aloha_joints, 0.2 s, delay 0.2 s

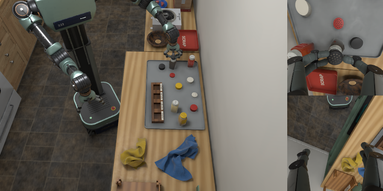R joints 46 -17 67 -13 -114 -83, 612 -99 1140, 0 0 -100, 0 100 0, 126, tips 0 -75 146, 12 74 147, -12 74 147. L joints -10 60 85 53 -76 57, 377 594 983, 1 12 -99, -51 -85 -11, 31, tips 0 26 130, 12 -21 131, -12 -24 132. Torso joints 916. Base. Camera 1377 -131 2309, -50 24 -83, 45 90 -1
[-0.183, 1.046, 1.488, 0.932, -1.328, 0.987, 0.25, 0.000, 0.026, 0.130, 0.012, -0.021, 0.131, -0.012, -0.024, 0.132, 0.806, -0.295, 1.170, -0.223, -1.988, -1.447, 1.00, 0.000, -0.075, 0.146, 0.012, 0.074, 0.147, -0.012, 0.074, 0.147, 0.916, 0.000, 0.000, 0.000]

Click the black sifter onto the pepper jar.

[-0.176, 1.021, 1.480, 0.902, -1.319, 0.982, 0.13, 0.000, 0.015, 0.124, 0.012, -0.016, 0.130, -0.012, -0.013, 0.127, 0.806, -0.295, 1.170, -0.222, -1.988, -1.447, 1.00, 0.000, -0.075, 0.146, 0.012, 0.074, 0.147, -0.012, 0.074, 0.147, 0.916, 0.000, 0.000, 0.000]
